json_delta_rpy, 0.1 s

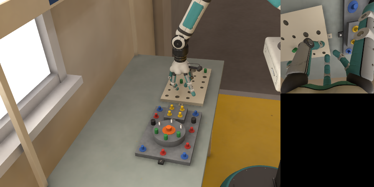R 537 -102 114, 0 0 -100, 94 33 0, 35, tips 0 -25 147, 111 -36 131, 15 21 146, -15 20 146, -113 -36 129. Base. Camera 439 1168 942, 20 -80 -56, -98 -19 -8

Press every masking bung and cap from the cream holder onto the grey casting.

{"arm": {"position": {"x": 1.6, "y": -24.4, "z": 0.1}}}
